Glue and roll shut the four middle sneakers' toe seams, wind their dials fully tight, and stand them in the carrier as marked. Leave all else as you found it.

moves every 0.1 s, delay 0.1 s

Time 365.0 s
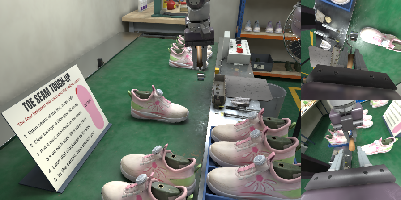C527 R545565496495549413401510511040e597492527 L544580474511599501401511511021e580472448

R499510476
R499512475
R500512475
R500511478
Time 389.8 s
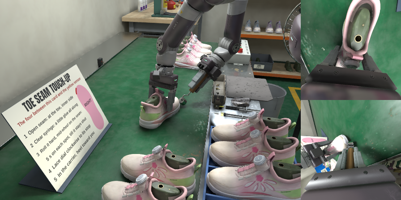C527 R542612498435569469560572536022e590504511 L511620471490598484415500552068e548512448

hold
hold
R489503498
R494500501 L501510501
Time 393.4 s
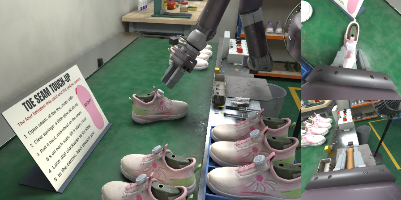C527 R613599534523541588597499475022e583509482 L516597473443580481468500595037e568491453

hold
hold
hold
R501499499
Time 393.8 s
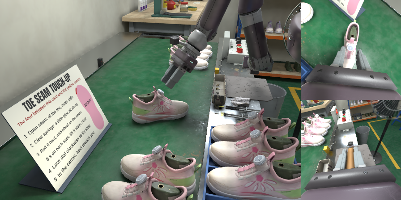C527 R613599533523541588597499475022e583508482 L516597473443580481468500595037e568492453

hold
hold
hold
hold
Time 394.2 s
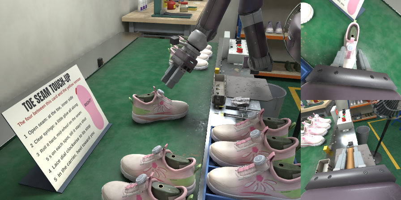C527 R613599533523541588597499475022e584508482 L516597473443580481468500595037e568492453

R501499500
hold
hold
hold
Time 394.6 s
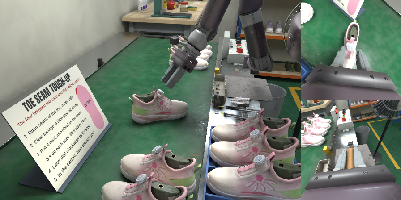C527 R613599534523541588597499475022e584508482 L516597473443580481468500595037e568492453

L499501499507491502500
L498504498514482505500
L497507497522471507500
L495509497527465509500
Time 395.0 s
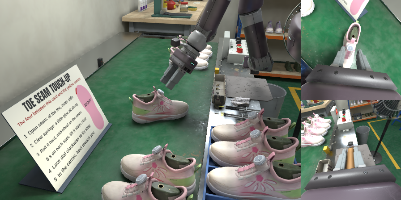C527 R613599534523541588597499475022e584508482 L515599472443580481452486587037e568494451

L494510497526466508500
L495510497521473506500
L495507497512484504500
L496505498505494502486
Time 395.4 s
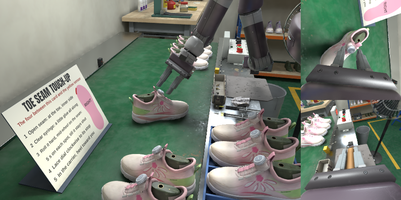C527 R613599534523541588597499475022e584508482 L512603472443580482424457548037e567499449

hold
hold
L501501498499501500492
L501501498497504499500
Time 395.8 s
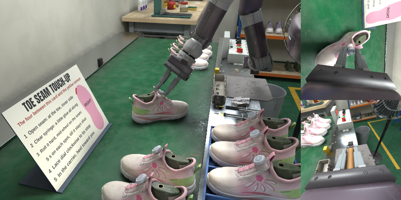C527 R613599534523541588597499475022e584509482 L512604471443580482423455545027e567500449

R500499499 L501501498486519496500
L501501498474535492500
L501501499468544490500
L500501499466546489504
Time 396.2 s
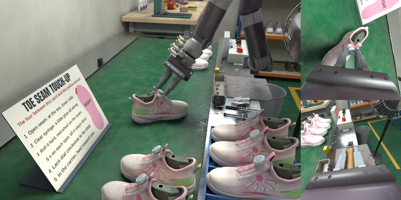C527 R613599534523541588597499475022e583509482 L512604471442580482442475577027e566498451

L500501499466546489500
L500501499466546489500
L500501499466546490500
L500501500468543490500
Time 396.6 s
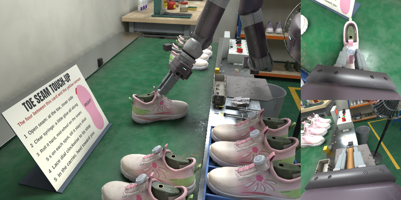C527 R613599534523541588597499475022e583509482 L512604471443580482504525597027e564497454

L500501500480528493500
L500501500493512497510
L500501500499503499509
hold
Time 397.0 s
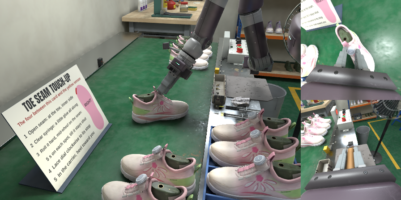C527 R613599534523541588597499475022e583509482 L512604471443580482536544582037e563496455

hold
L501498499502498501500
L501498499514482505500
L501499499526465508500
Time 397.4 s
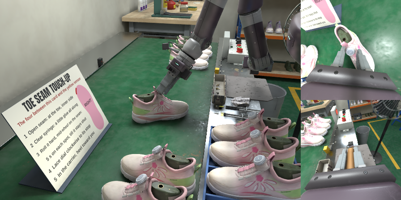C527 R613599534523541588597499475022e584509482 L511604471443580482532542585036e564496454

L501500499532457510500
L501499499533455510500
L501499499533455510500
L501499499533455510500
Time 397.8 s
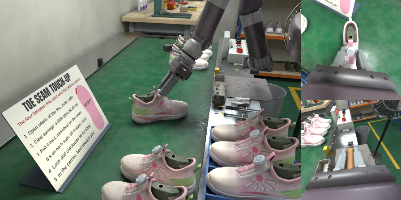C527 R613599534523541588597499475022e583509482 L512604471443580482469499595036e565498452

L501499499533455510500
L501499499531458510486
L501499499520473506500
L501500498508490502500
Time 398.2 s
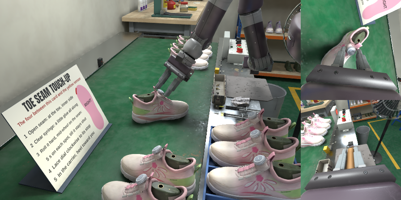C527 R613599534523541588597499475022e583509482 L511604471442580482425457550027e567500450

hold
L501500499498503499493
L501500499486518496500
L501500499474535492504
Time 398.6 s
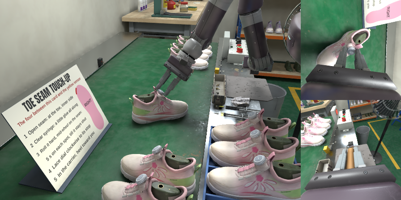C527 R613599534523541588597499475022e584509482 L511604471443580482425458550027e566499450

L501500499468544491500
L501499499467546490500
L501499500466546490500
L501499500467546490500
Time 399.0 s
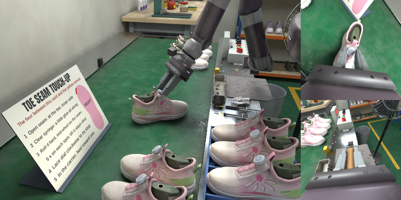C527 R613599534523541588597499475022e584509482 L512604471443580482471501596027e564497453

L501499500467545490500
L501500500469542491500
L501500501480527494500
L501500501493511497510
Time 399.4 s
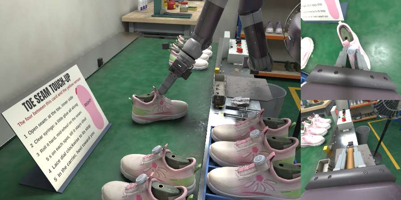C527 R613599533523541588597499475022e583509482 L512604471443580481533543584027e563496455

L501500501500502499509
hold
hold
L500499499502497501500
